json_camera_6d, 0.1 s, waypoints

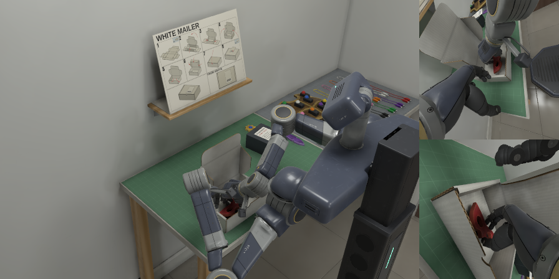R 92 241 1659, 18 52 84, -90 -25 35, 28, tips 13 22 124, 24 68 125, 6 63 124, -10 41 62, -21 40 56. L 3 248 1481, -3 86 51, -29 48 -83, 74, tips 15 -2 124, 24 -91 125, 7 -91 125, -10 -41 66, -22 -39 60. Base. Camera 1952, 1 -81 -58
{"right": {"position": [0.092, 0.241, 1.659], "rotation": [-0.387, 0.819, -0.423, -0.905, -0.249, 0.345], "gripper": 0.028, "thumb": [0.013, 0.022, 0.124], "index": [0.024, 0.068, 0.125], "middle": [0.006, 0.063, 0.124], "ring": [-0.010, 0.041, 0.062], "little": [-0.021, 0.040, 0.056]}, "left": {"position": [0.003, 0.248, 1.481], "rotation": [0.956, 0.172, -0.237, -0.291, 0.481, -0.827], "gripper": 0.074, "thumb": [0.015, -0.002, 0.124], "index": [0.024, -0.091, 0.125], "middle": [0.007, -0.091, 0.125], "ring": [-0.010, -0.041, 0.066], "little": [-0.022, -0.039, 0.060]}, "base": [0.000, 0.000, 0.000]}

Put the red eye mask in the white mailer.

{"right": {"position": [0.092, 0.246, 1.664], "rotation": [-0.378, 0.820, -0.429, -0.909, -0.243, 0.338], "gripper": 0.022, "thumb": [0.014, 0.026, 0.124], "index": [0.023, 0.066, 0.125], "middle": [0.006, 0.062, 0.124], "ring": [-0.010, 0.041, 0.062], "little": [-0.021, 0.040, 0.056]}, "left": {"position": [0.003, 0.249, 1.482], "rotation": [0.955, 0.172, -0.240, -0.294, 0.479, -0.827], "gripper": 0.074, "thumb": [0.015, -0.002, 0.124], "index": [0.024, -0.091, 0.125], "middle": [0.007, -0.091, 0.125], "ring": [-0.010, -0.041, 0.065], "little": [-0.021, -0.040, 0.059]}, "base": [0.000, 0.000, 0.000]}
